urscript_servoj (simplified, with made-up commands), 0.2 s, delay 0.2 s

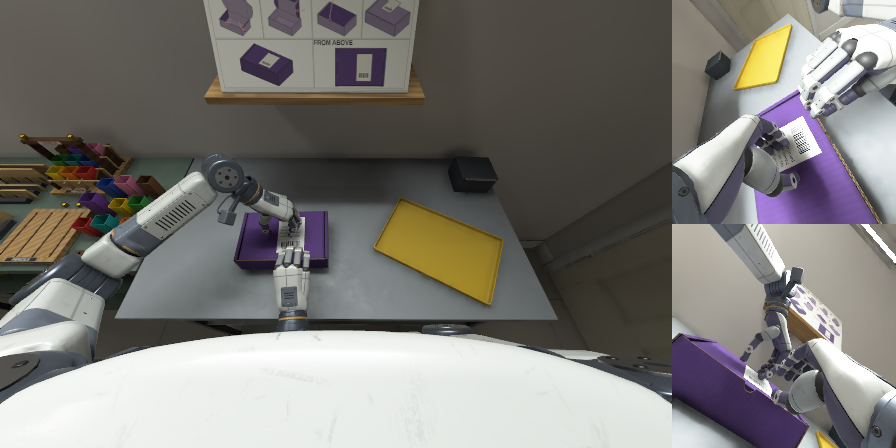R joints 14 5 -92 102 -82 -89 80, 352 115 899, 85 2 -52, 52 9 85, 20, tips 15 29 125, 21 64 126, 4 64 125, -12 65 121, -27 67 109. L joints 38 45 -47 109 78 -80 -35, 439 156 887, -9 13 -99, -10 99 14, 42, tips 15 -19 125, 21 -74 126, 3 -77 127, -12 -74 121, -28 -77 109. Torso joints 729. Base. Head 0 57. Camera 118 0 1427, 54 0 -84, 0 -100 0
right: servoj([0.2399, 0.0861, -1.6090, 1.7762, -1.4231, -1.5532, 1.3987])
right: rq_move(202)
right: set_thumb([0.015, 0.029, 0.125])
right: set_index([0.021, 0.064, 0.126])
right: set_middle([0.004, 0.064, 0.125])
right: set_ring([-0.012, 0.065, 0.121])
right: set_little([-0.027, 0.067, 0.109])
left: servoj([0.6617, 0.7865, -0.8174, 1.9043, 1.3657, -1.3949, -0.6100])
left: rq_move(143)
left: set_thumb([0.015, -0.019, 0.125])
left: set_index([0.021, -0.074, 0.126])
left: set_middle([0.003, -0.077, 0.127])
left: set_ring([-0.012, -0.074, 0.121])
left: set_little([-0.028, -0.077, 0.109])
set_torso([0.729])
set_base([0.000, 0.000, 0.0000])
set_head([-0.0013, 1.0001])

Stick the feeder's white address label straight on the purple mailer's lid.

right: servoj([0.2553, 0.2382, -1.5868, 1.9530, -1.4047, -1.5382, 1.3709])
right: set_middle([0.004, 0.065, 0.125])
right: set_ring([-0.013, 0.064, 0.121])
right: set_little([-0.028, 0.066, 0.109])
left: servoj([0.6168, 0.8419, -0.8110, 2.0356, 1.3590, -1.3924, -0.5314])
left: rq_move(140)
left: set_middle([0.004, -0.078, 0.126])
